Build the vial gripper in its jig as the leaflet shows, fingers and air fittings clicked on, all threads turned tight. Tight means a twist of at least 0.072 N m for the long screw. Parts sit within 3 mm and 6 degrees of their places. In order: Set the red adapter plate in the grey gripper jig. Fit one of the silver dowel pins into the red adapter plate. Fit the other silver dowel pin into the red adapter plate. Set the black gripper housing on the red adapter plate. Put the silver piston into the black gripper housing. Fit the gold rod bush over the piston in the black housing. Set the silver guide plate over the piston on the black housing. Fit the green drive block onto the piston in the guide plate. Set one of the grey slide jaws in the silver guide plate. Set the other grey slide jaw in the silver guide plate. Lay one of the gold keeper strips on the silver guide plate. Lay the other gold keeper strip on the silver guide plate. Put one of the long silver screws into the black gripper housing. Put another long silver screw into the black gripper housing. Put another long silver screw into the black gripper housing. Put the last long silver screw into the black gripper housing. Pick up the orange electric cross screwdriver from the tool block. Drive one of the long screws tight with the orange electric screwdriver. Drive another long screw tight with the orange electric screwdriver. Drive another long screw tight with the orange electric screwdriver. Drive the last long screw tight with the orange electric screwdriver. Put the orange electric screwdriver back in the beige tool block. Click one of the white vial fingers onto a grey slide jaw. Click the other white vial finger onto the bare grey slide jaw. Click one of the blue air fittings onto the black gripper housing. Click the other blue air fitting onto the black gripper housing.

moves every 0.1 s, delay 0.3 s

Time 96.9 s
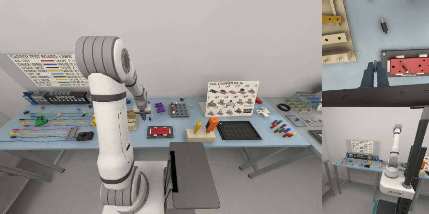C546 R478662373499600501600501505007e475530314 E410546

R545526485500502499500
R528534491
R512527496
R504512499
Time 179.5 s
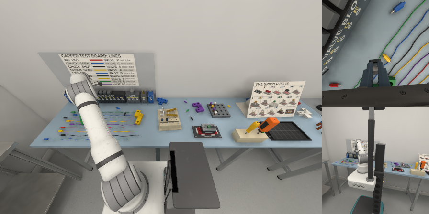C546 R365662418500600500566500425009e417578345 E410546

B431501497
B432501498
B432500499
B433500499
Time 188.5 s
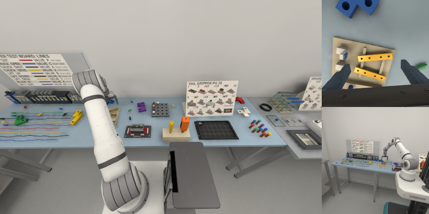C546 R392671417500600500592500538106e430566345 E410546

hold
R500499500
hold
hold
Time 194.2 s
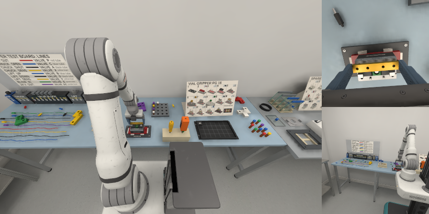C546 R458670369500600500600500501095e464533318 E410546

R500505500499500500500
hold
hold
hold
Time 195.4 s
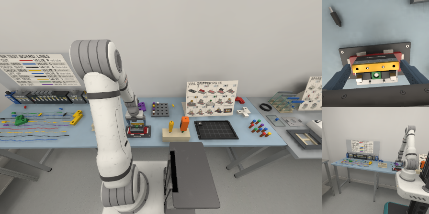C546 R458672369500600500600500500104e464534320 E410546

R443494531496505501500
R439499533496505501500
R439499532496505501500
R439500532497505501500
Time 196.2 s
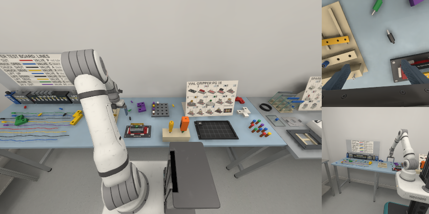C546 R418665389499600491599500487107e447542329 E410546

R459520521497505502500
R480512511
R496503503
hold
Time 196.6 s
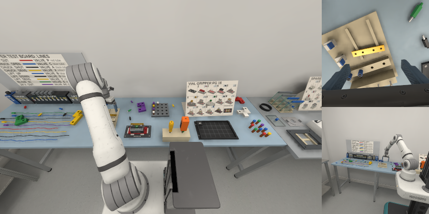C546 R395669401496599486598501479107e435556339 E410546

R501501500500500500500
R500500500
hold
hold
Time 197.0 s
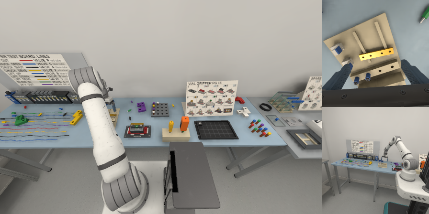C546 R392671402496599486598501478107e432561342 E410546

hold
R501512500494498501500
R501523500489496502500
R501531501490496502500
R500528500494497501500
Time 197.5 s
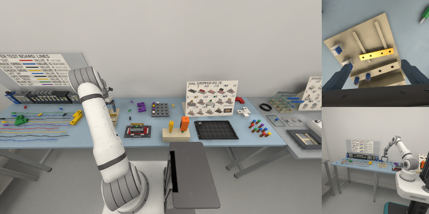C546 R392671402496599486598501478107e432561342 E410546

R501521499
R500516500
R500509501
hold
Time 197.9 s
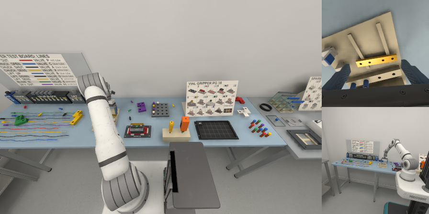C546 R393681402495596474599501483107e430572349 E410546

hold
R500500500500500500460
R500500500500500500460
R500500500500500500460
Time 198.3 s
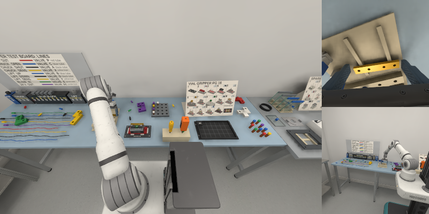C546 R393685402495596473599500483107e430575350 E410546

R500500500500500500460
R500500500500500500460
R500500500500500500490
R500500500500500500490
R500500500500500500490
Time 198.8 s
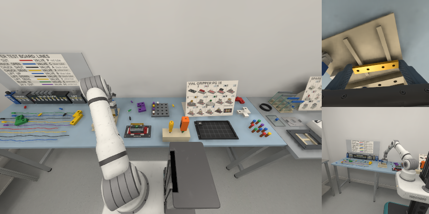C546 R393685402495596473599500483096e430575350 E410546

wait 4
R500489500
R500478499
R500470500
R502469499
R508461496500499500500
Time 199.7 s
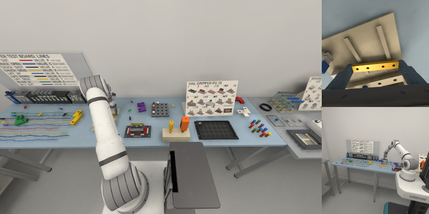C546 R393683402495596473599500483095e430575350 E410546

R517455489500498500500
R532460478500497500500
R545475469499496500500
R554489463499496500500
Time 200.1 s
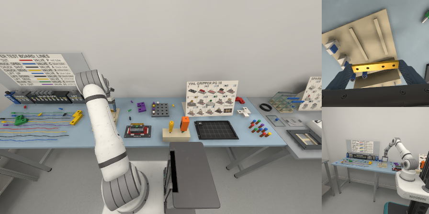C546 R395669401495596473599501484095e432567346 E410546

R556496462
R557499461500497499500
R556500461500497499500
R556500461500496499500
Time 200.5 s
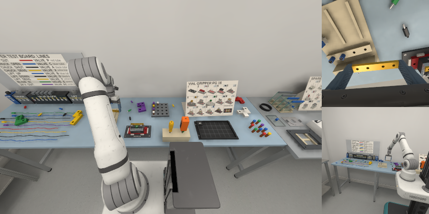C546 R413660389496596473599501489095e442550336 E410546

R556500462499497500500
R557502462499497500500
R555506464499497499500
R543516471500497499500
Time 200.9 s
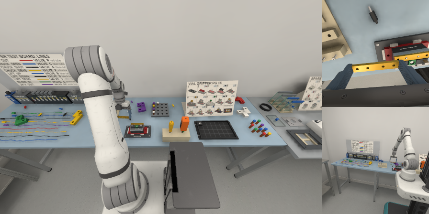C546 R439660372498596473600501494095e456537324 E410546

R529524480500497499500
R515520490
R506509497
hold
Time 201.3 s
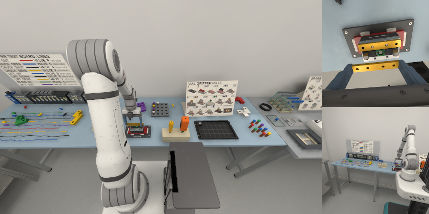C546 R455664361499596473600501497095e463533320 E410546

hold
hold
hold
R499504500500499500500
R499507499
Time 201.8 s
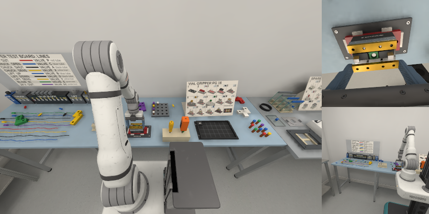C546 R458668359500596473600500498095e464535322 E410546

R500507499500499500500
R500504500
R500505501
R500506501
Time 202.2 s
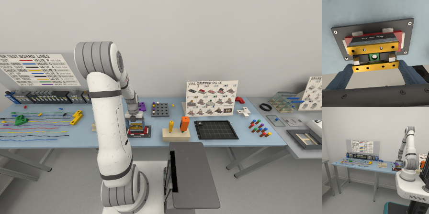C546 R458670359500596473600500499095e464535323 E410546

R500505500
hold
hold
R500501499500500500510
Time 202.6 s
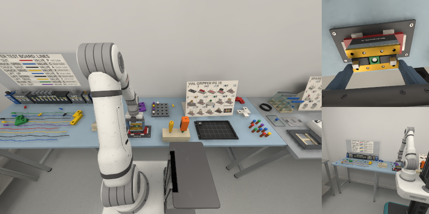C546 R458672359500596473600499499095e463537325 E410546

R500501499500500500509
hold
hold
R496491502501499500500
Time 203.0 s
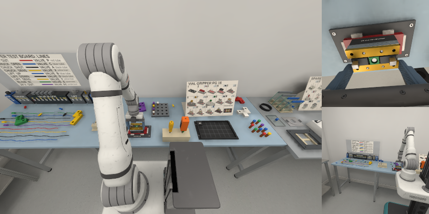C546 R458672359500596473600500499104e464537325 E410546

R490476504503499500500
R475470508505498500460
R456477513507498500460
R440489517508497500460
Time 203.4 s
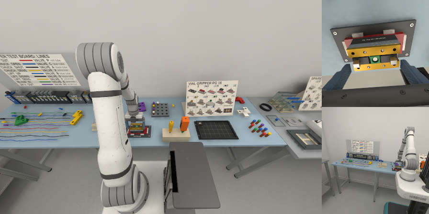C546 R456668359500597474600500500104e463534321 E410546

R433497520508497500460
R433500519508497501460
R433501520508498501460
R435506519509498501462
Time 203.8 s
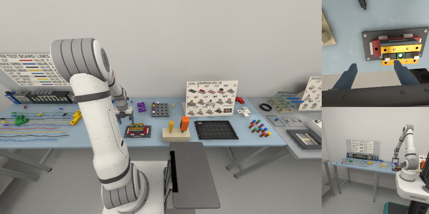C546 R435662366501599485600499504069e454533317 E410546

R439515518509497502500
R454517514508497502500
R476511508
hold
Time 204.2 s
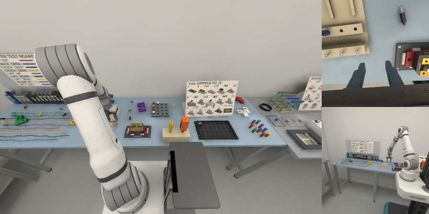C546 R409664373500600496600500508033e441538320 E410546

hold
hold
R500510500
R501518500
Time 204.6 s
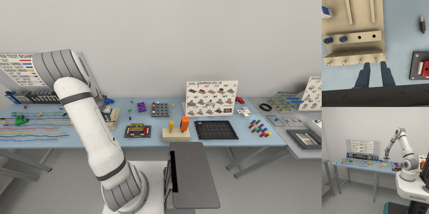C546 R402667375500600500600500509022e437540321 E410546

R501520501
R500513501
R500507500
hold
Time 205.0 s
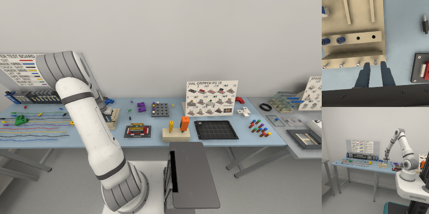C546 R403672375499600500600501509022e436541323 E410546

hold
R500500500500500500479
hold
hold
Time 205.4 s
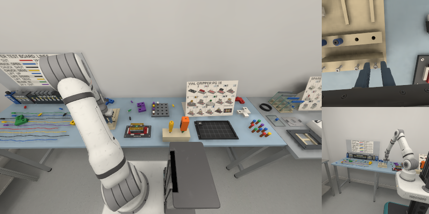C546 R403674375499600500600501509022e435543325 E410546

hold
hold
hold
hold
hold
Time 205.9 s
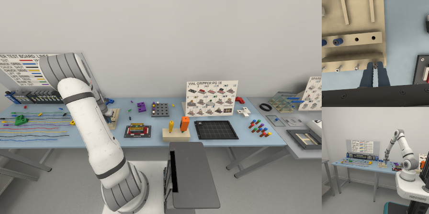C546 R403674375499600500600501509009e435543325 E410546

R500489500
R500478500
R500471499
R501469499
R503461500500501500500
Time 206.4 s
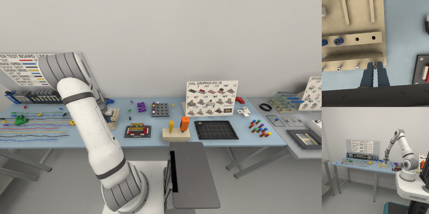C546 R403672375499600500600501509008e435543324 E410546

R510453499500502500500
R528456496500503500500
R546467493
R559482492500502500500
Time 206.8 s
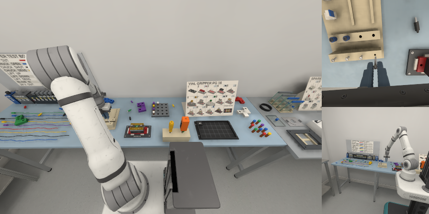C546 R404658374499600500600501508008e440537317 E410546

R564493491500502499500
R567501490499503499500
R565505490
R551516493500502499500
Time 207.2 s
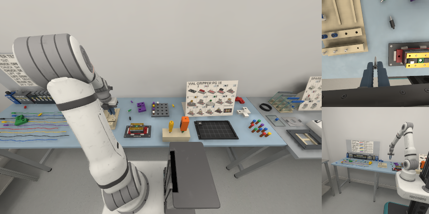C546 R422646372498600501600502505008e451528307 E410546

R534526495
R516523498500501499500
hold
R501501500
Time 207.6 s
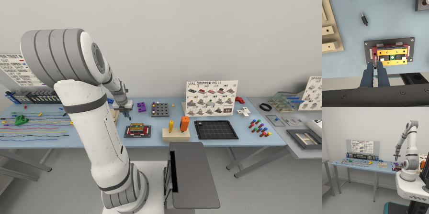C546 R445650369499600500600501502008e461526303 E410546

hold
hold
hold
R499506500500500501500
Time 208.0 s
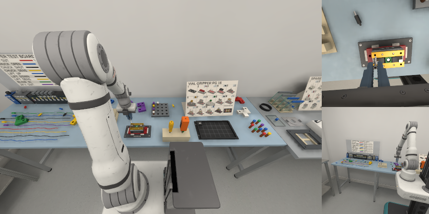C546 R448654369500600500600500501008e462527306 E410546

R499511500
R500511500
R500505500
R500503500
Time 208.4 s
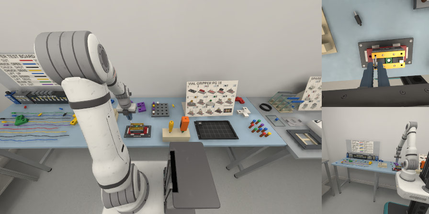C546 R448656369499600500600501501008e461528308 E410546

R500503500
R500503500
R500502500
hold
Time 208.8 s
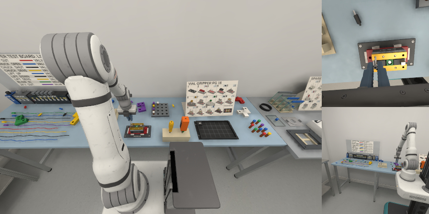C546 R448658369499600500600501501008e461528309 E410546

hold
hold
R500501500
R500502500
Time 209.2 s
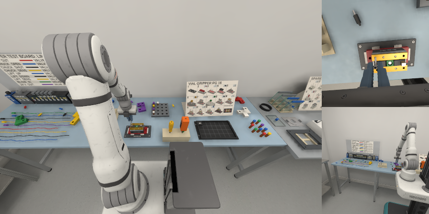C546 R448659369499600500600501501008e461528310 E410546

R500507500
R500510499
R500512500
R500510500
hold
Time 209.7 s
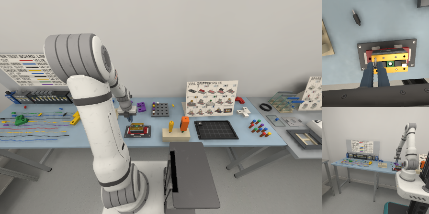C546 R448661369499600500600501501008e461529311 E410546

hold
hold
hold
hold
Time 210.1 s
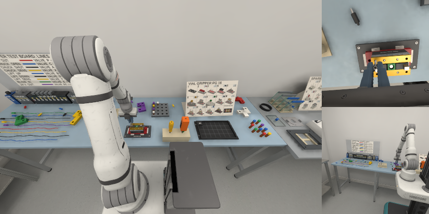C546 R448664369499600500600501501008e460530314 E410546

R500506500
R500513500
R500515500
R500512500
R500508499
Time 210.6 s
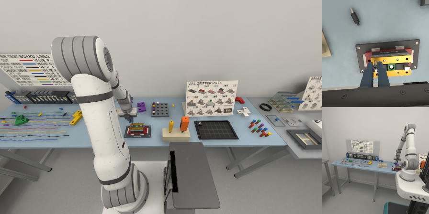C546 R448665369499600500600501501008e460531315 E410546

R500505500
hold
hold
R500500500500500500510
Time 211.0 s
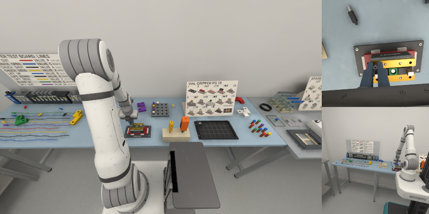C546 R448670368499600500600501501008e459533319 E410546

R500500500500500500507
hold
R500500500
R496492501
R488479501500499500500
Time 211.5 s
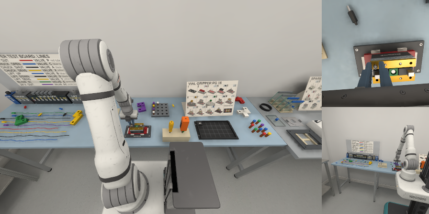C546 R448670368499600500600501501015e459533319 E410546

R472473503500498500506
R453481505
R439492507500498500500
R434498507500498500500
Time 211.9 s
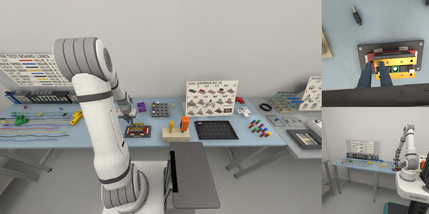C546 R445665369499600500600501502015e459532316 E410546

R434499507500498500500
R434500507500498500500
R436506507500497500500
R440515506
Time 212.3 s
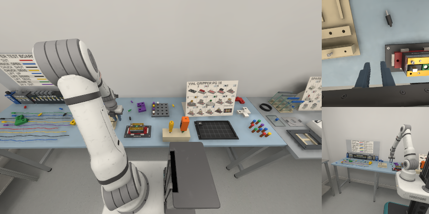C546 R418661372499600500600501505021e446534315 E410546

R455517505500498501500
R477511503
hold
hold
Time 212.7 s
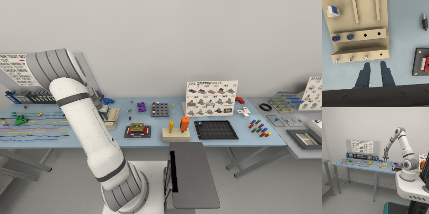C546 R396665373500600500600500508021e436539319 E410546

hold
R500511500
R500520500
R500521500
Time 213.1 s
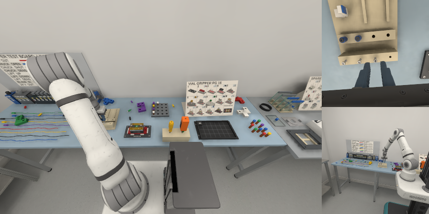C546 R393667374499600500600501509021e432542321 E410546

R500514500
R501507500
hold
R500501500
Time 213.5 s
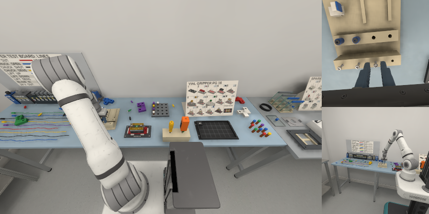C546 R393673374499600500600501509021e431545323 E410546

R500500500500500499479
hold
hold
hold
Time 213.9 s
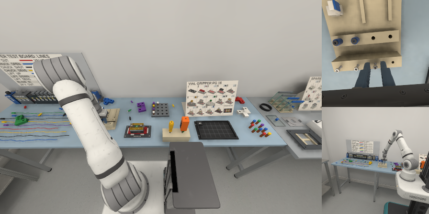C546 R393675374499600500600500509021e430546324 E410546

hold
hold
hold
hold
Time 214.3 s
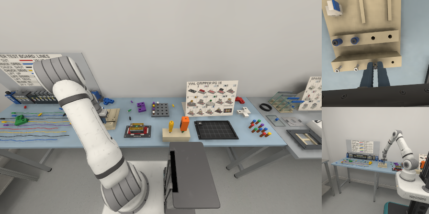C546 R393675374500600500600500509008e430546324 E410546

R500489500
R500478500
R500471499
R501470499
R504462500
R512454499500501500500
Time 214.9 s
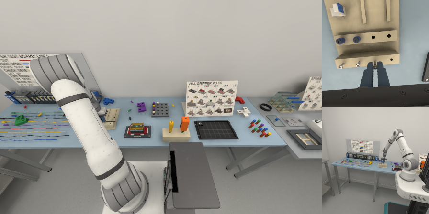C546 R393669374500600500600500509008e431544322 E410546

R531456498500502500500
R549466496500502500500
R561481496500502500500
R565492495
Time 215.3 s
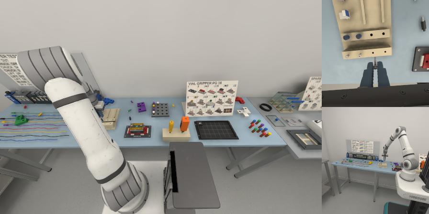C546 R396653373500600500600500508008e437537315 E410546

R567499495500502499500
R567500495
R568501494499502499500
R567501494
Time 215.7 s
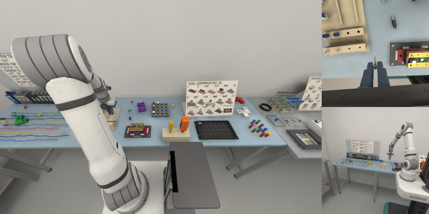C546 R420646372499600501600501506008e450529307 E410546

R567503495500502499500
R565506495
R552516496500501499500
R535525498500501499500
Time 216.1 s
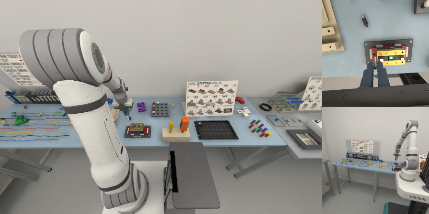C546 R451646370499600500600501503008e463525301 E410546

R517521500
R506510500
R501502500500500500500
R500500500
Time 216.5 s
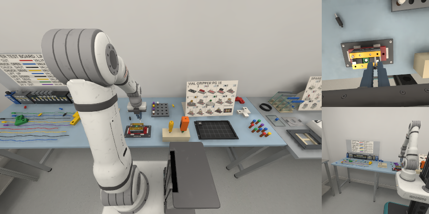C546 R467654369500600500600500501008e468526305 E410546

hold
hold
R500500500
R500503501
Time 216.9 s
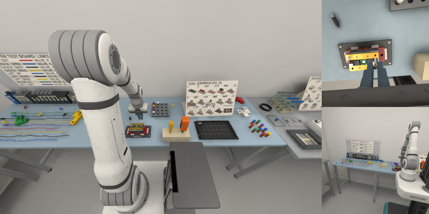C546 R467654369500600500600500501008e468526306 E410546

R500509501500500499500
R500510500
R499508500
R500504500
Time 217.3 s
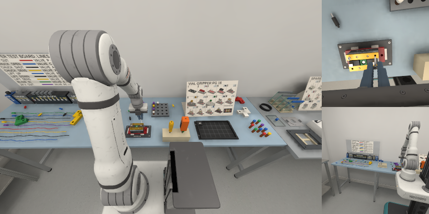C546 R467655369500600500600500501008e468527307 E410546

R500503500
R500503500
hold
R500501500
